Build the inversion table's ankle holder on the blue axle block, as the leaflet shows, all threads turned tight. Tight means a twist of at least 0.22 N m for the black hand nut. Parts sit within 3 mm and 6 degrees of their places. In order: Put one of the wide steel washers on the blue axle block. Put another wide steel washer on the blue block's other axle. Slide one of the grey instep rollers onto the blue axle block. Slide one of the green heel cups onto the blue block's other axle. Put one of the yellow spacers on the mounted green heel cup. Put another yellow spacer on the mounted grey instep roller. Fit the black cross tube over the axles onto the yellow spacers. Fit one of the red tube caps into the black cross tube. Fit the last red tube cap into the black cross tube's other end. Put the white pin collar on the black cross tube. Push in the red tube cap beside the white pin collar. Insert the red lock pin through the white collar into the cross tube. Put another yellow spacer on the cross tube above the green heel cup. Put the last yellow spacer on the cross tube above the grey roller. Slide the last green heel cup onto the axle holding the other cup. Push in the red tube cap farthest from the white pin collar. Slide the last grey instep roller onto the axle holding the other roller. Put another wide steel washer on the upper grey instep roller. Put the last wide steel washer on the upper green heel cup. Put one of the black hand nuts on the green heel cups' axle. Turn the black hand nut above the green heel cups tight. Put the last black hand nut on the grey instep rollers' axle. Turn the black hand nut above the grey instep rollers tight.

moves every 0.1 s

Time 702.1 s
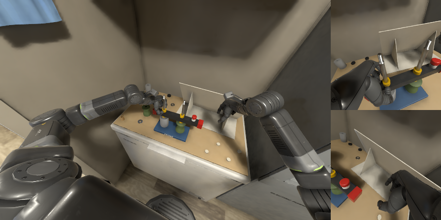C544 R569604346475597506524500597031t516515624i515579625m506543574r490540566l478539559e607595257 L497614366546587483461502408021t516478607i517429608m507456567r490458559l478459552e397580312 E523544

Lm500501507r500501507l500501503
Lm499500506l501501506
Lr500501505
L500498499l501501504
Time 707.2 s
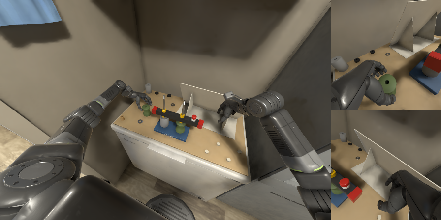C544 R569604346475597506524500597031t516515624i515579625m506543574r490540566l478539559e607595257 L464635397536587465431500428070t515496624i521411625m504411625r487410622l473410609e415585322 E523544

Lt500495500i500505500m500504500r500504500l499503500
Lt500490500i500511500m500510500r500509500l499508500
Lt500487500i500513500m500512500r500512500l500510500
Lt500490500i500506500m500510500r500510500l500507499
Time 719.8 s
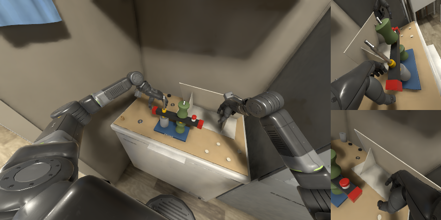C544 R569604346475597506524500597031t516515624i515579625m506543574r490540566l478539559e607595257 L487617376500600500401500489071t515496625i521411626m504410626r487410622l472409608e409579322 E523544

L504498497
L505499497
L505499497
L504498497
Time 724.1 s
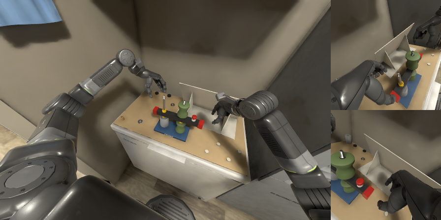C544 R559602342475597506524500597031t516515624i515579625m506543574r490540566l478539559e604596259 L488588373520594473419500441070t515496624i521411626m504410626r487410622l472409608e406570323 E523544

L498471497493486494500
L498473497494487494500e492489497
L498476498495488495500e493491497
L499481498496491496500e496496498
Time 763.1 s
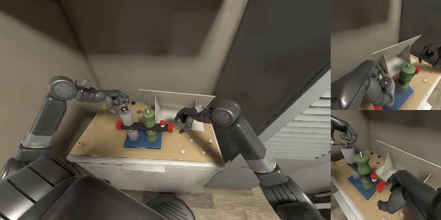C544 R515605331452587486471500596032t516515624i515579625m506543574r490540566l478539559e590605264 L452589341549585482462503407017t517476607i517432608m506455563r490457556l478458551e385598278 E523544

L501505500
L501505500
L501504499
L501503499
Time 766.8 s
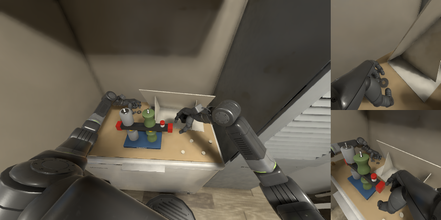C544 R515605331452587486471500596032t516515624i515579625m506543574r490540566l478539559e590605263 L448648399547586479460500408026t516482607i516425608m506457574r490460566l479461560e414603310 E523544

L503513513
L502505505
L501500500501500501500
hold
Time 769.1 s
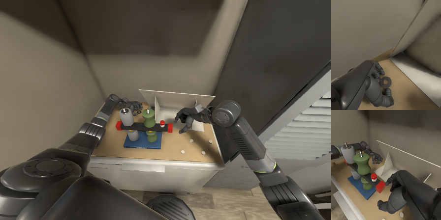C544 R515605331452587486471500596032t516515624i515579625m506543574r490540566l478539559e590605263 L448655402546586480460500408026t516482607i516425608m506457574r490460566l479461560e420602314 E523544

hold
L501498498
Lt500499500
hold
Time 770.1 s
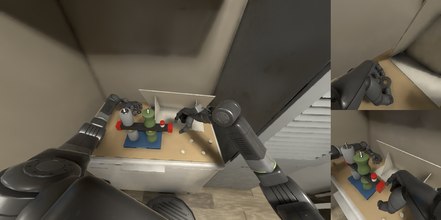C544 R515605331452587486471500596032t516515624i515579625m506543574r490540566l478539559e590605263 L448655402546587480460500408020t516478607i517429608m506457574r490460566l479461560e420602314 E523544

Li501505500
Lt500499500i500505500
Lt500500499i500501499
L500499499t500496498i500503498m500500499r500500498l500499498
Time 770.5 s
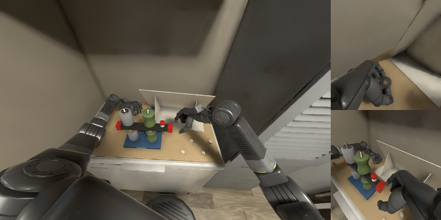C544 R515605331452587486471500596032t516515624i515579625m506543574r490540566l478539559e590605263 L448655402546587480460500408019t517478607i517432608m506457574r490460566l479461560e420602314 E523544

Lt500493497i501506497m500500497r500500497l501500497
Ll501499497
Lt500497499i501504499m500500497r500500497l501499497
Lt500498499m500500497r500500497
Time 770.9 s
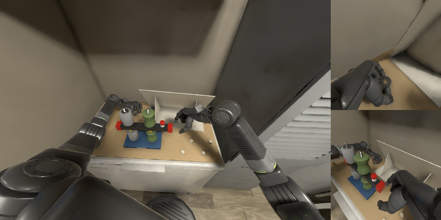C544 R515605331452587486471500596032t516515624i515579625m506543574r490540566l478539559e590605263 L448655402546587480460500408018t517477607i517431608m506457570r490460562l479460556e420602314 E523544

Lm500500497r500500497l500500498
Lm500500497r500500497l500500498
Lm500500497r500499498
hold
hold
Lm500499499r499499499l500499499
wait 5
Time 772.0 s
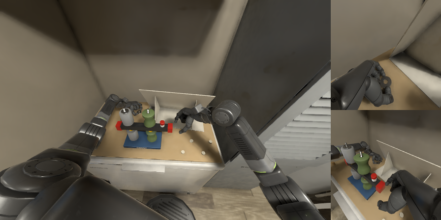C544 R515605331452587486471500596032t516515624i515579625m506543574r490540566l478539559e590605263 L448655402546587480460500408019t517477607i517431608m506456565r490458558l478459553e420602314 E523544

L501496498
L501492498
L500486498
L499479496
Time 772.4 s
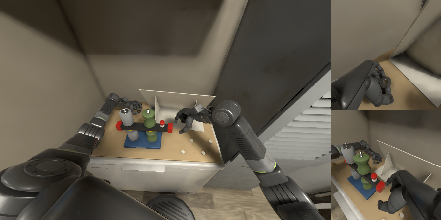C544 R515605331452587486471500596032t516515624i515579625m506543574r490540566l478539559e590605263 L448653402546587480460500408019t517477607i517431608m506456565r490458558l478459553e418602313 E523544

L498470488500503500500
L497461480500506500500
L495455473500508500500t499497498
L494453470500509500500i500505498m500500499r500499499l500500499
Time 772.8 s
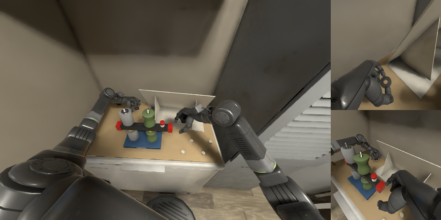C544 R515605330452587486471500596032t516515624i515579625m506543574r490540566l478539559e590605263 L447638395544587477454500411019t517477607i517431608m506456565r490458558l478459553e409601308 E523544

L494452468500509500500t500496498i501506497r500499498
L494452468500509499500t500495498i501507497m500499498l500499499
L494452468499509499500t500494498i501508497
L494452469499509500500r500499499
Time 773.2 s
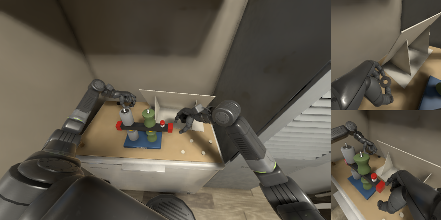C544 R515605331452587486471500596032t516515624i515579625m506543574r490540566l478539559e590605263 L444619382541587472443500418019t517477607i517431608m506455563r490458557l478458551e399597302 E523544

L494451468500510500500
L494452468500510499500
L495452468499510499500
L498453468499510500500
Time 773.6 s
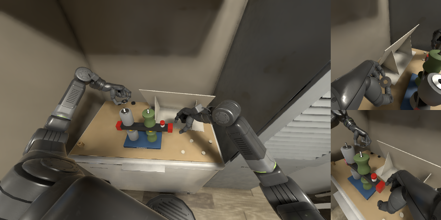C544 R515605331452587486471500596032t516515624i515579625m506543574r490540566l478539559e590605263 L441600369537587467433500426019t517477607i517431608m506455563r490457556l478458551e392590300 E523544

L507457466500512500500
L519463465500514500500
L534475467499516499500
L544487471499516499500
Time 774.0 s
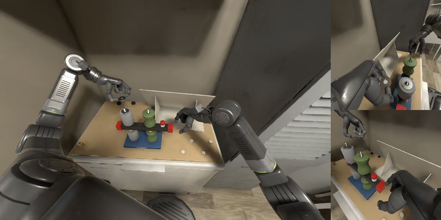C544 R515605331452587486471500596032t516515624i515579625m506543574r490540566l478539559e590605264 L448585355529587460420500440019t517477607i517431608m506455563r490457556l478458551e391586302 E523544

L550495473499516500500
L551497475500516500500
L549498476500515499500
L545499478500513499500
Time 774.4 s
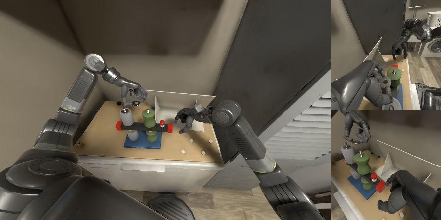C544 R515605331452587486471500596032t516515624i515579625m506543574r490540566l478539559e590605263 L468584344519587454408499461019t517477607i517431608m506455563r490457556l478458551e399589309 E523544

L535499482500510499500
L524498487500507500500t499495497i501507497
L512498493t499496498i501506498l500500499
L504499497500501499500t499499499i501504499
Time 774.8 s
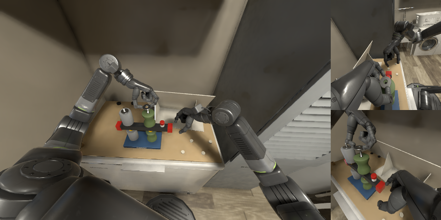C544 R515605331452587486471500596032t516515624i515579625m506543574r490540566l478539559e589605263 L479584339514587452404499471019t517477607i517431608m506455563r490457556l478458551e406591314 E523544

Lm500501501r500501501l501501501
hold
Lm500501502
L502501499
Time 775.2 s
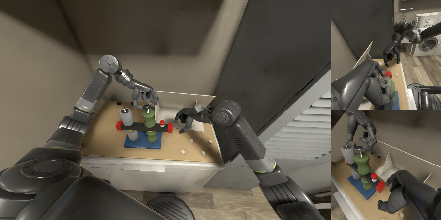C544 R515605331452587486471500596032t516515624i515579625m506543574r490540566l478539559e590605263 L479584339515587452404500471019t516477607i517431608m506456564r490458557l479459552e406591314 E523544

L502503499
L501504498500499499500
L501504498
L501504498500500500500
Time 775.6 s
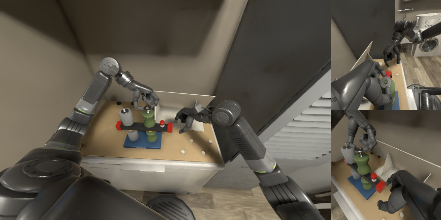C544 R515605331452587486471500596032t516515624i515579625m506543574r490540566l478539559e590605263 L479586339516586452405501470019t516477607i517431608m506456565r490458557l479459552e406592312 E523544

L501504499
L500505499
L500505499
L500505498
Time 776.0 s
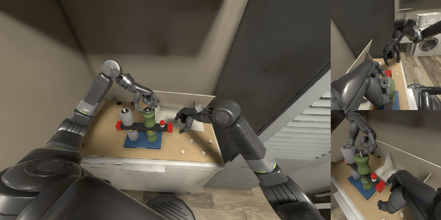C544 R515605331452587486471500596032t516515624i515579625m506543574r490540566l478539559e590605263 L479588339515586452404501471019t516477607i517431608m506456565r490458557l479459552e405593312 E523544

L501504498
L501504498
L501504499
L501503499
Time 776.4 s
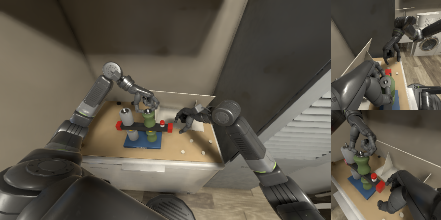C544 R515605331452587486471500596032t516515624i515579625m506543574r490540566l478539559e590605263 L479590339515586452404501471019t516477607i517431608m506456565r490458557l479459552e405594311 E523544

L501502499
hold
hold
hold
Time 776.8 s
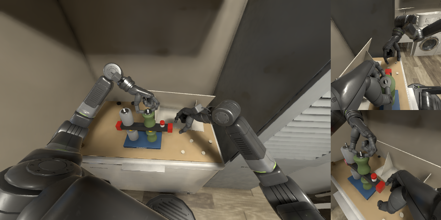C544 R515605331452587486471500596032t516515624i515579625m506543574r490540566l478539559e590605263 L479592339515586452404501471019t516477607i517431608m506456565r490458557l479459552e405594310 E523544

R509498497500503500500 Lt500499499i500502499
R520497494500507500500 Lt499500500i500501500
R532497491500511500500 Lt500501500i500499500
R541496489500513500500 L500497499t500502500i500498500
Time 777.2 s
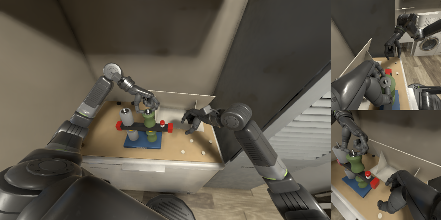C544 R524604329451587492483500599032t516515624i515579625m506543574r490540566l478539559e594606259 L479592339515586452404501471019t516478607i517431608m506456565r490458557l479459552e405594310 E523544

R546495489500515500500 L498490503t500503500i500497500
R549495489500516500500 L492482508501499500500t500504500i499495500m500501504r500501504l500501503
R545496489500515500500 L476479507504495502500t500502500m500500506
R541496490500514500500 L459480502508490503500m500500506
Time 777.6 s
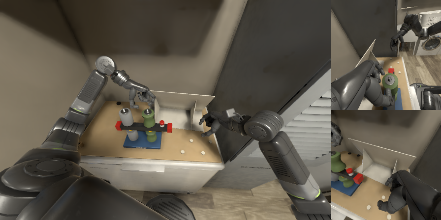C544 R543602325450586503505500600032t516515624i515579625m506543574r490540566l478539559e604606247 L472585342516588456406500466025t516481607i516426608m506456570r490459561l478460555e402591311 E523544

R530496491500511500500 L448483495511487504500m500500505r500500502l501502503
R521497493500507500500 L444487491511486505500r500500502l501502503e460488462
R510498496500504500500 L443493490511486507500m500500502r500500502e471500461
R505499499 L444500491510486507500r500500502l500500502e478508460
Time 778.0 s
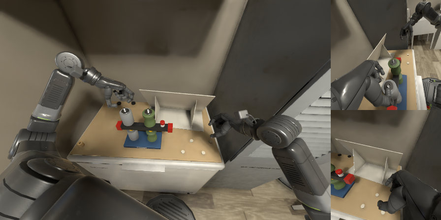C544 R551602324450586508515499599032t516515624i515579625m506543574r490540566l478539559e609606242 L449581340517595475415501448025t516481607i516425608m506457574r490459563l479462558e387586297 E523544

L447510492510486507500m500500501r500500502e483513457
L448519492509486508500r500500502e487516454
L450525492508487509500l500499501e491517453
L452529492507488508500r500501501e495517452
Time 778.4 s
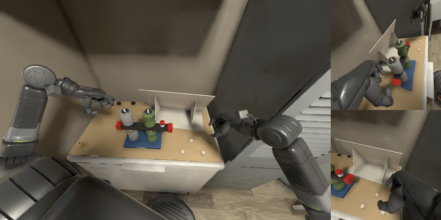C544 R551602324450586508515500599032t516515624i515579625m506543574r490540566l478539559e609606242 L427589338510599491427501432025t516481607i516425608m506457574r490459565l478461559e382593278 E523544

L455531493507488508500r500501501e499517454
L458529494506489508500e504518461
L468522495505492507500
L479515497503494505500
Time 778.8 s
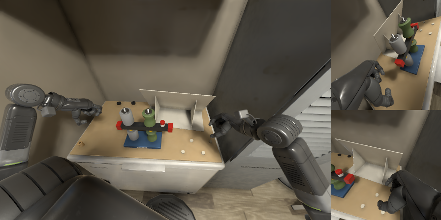C544 R551601324450586508515499599032t516515624i515579625m506543574r490540566l478539559e609606242 L411600336501600500437501423025t516481607i516425608m506457574r490460566l478461559e383600262 E523544

L490507499
L498502500
hold
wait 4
L502500501
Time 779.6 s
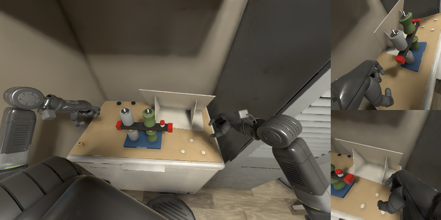C544 R551601324450586508515499599032t516515624i515579625m506543574r490540566l478539559e609606242 L409601336500600500438500422025t516481607i516425608m506457574r490460566l478461559e384601260 E523544

hold
hold
hold
B500501505
B499505518
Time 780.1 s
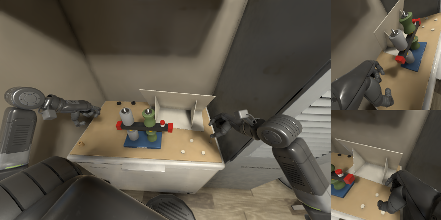C544 R551601324450586508515499599032t516515624i515579625m506543574r490540566l478539559e608606242 L409602336500600500438500422025t516481607i516425608m506457574r490460566l478461559e384601260 E523544

B498509531
B498511533
B498507522
hold
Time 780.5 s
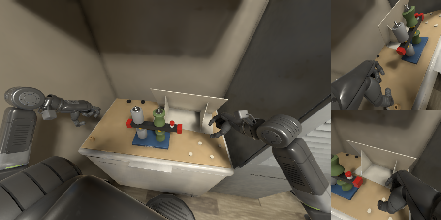C544 R551601324451587508515500599032t516515624i515579625m506543574r490540566l478539559e609606242 L409602336500600500438500422025t516481607i516425608m506457574r490460566l478461559e385601260 E523544

R504500499500500500500
hold
hold
hold
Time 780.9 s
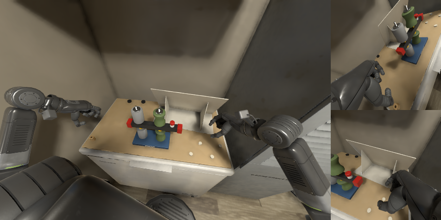C544 R552602324450587508515499599032t516515624i515579625m506543574r490540566l478539559e608606242 L410601336500600500438500422025t516481607i516425608m506457574r490460566l478461559e383601260 E523544

hold
hold
hold
hold
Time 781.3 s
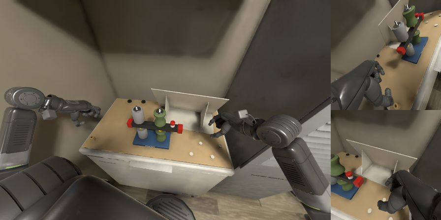C544 R551601324451587508515500599032t516515624i515579625m506543574r490540566l478539559e609606242 L409602336500600500438500422025t516481607i516425608m506457574r490460566l478461559e384601260 E523544

hold
R501500500 L501500500
R501504500e499505501 L501504500e501506501
R500511500e499512501 L501511500e502514502
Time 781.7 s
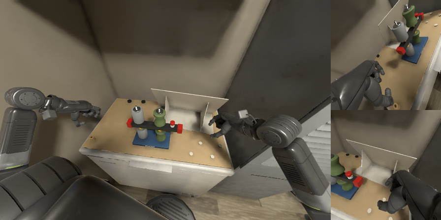C544 R551602324451587508515499599032t516515624i515579625m506543574r490540566l478539559e608606242 L409602336500600500438500422025t516481607i516425608m506457574r490460566l478461559e384602260 E523544

R501519500e500519501 L501518500e503522503
R501525500e500524499 L501523500e504526502
R502527500e500526499 L501526500e504527501
R501525500e500525500 L501524500e503525501
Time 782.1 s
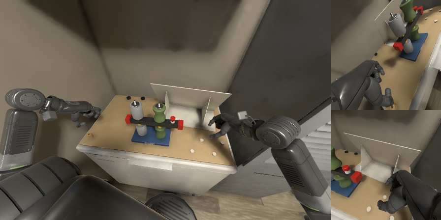C544 R551603323451587508515500599032t516515624i515579625m506543574r490540566l478539559e608608241 L409603335500600500438500422025t516481607i516425608m506457574r490460566l478461559e385605260 E523544

R501523500e500524501 L501522500e502524501
R501522500e501523502 L501520500e502523502
R501521501e501523503 L501521501e502523502
R502520501e501522504 L502520501e502522503
